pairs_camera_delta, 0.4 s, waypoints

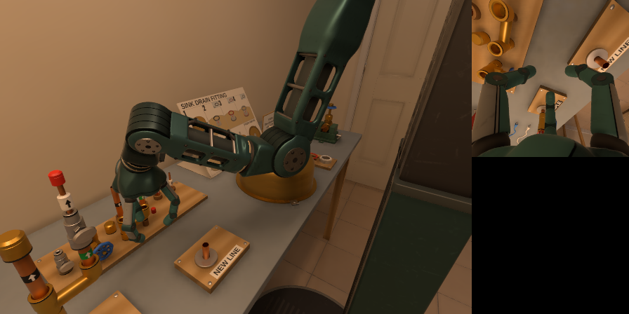R -188 144 511, 0 90 44, 77 28 -57, 56, tips 0 -36 153, 32 18 153, -32 18 153. Base. Camera 467, 1 -90 -44

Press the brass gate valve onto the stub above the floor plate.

position x=-149 y=+1 z=+19 rotation rx=+0.3 ry=-3.2 rz=-1.1 grip=-1 thumb thumb_x=+0 thumb_y=+0 thumb_z=+0 index index_x=+0 index_y=+0 index_z=+0 middle middle_x=+0 middle_y=+0 middle_z=+0
